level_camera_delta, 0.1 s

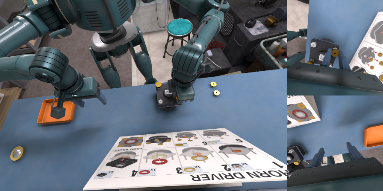R -236 423 198, -1 100 1, -100 -1 -8, 72. L 74 493 233, 0 100 0, 13 0 -99, 24. Base. Camera 587, -12 89 45, 99 13 0

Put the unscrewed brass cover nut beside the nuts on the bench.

R500500500 L500498500500447500491 B500500500
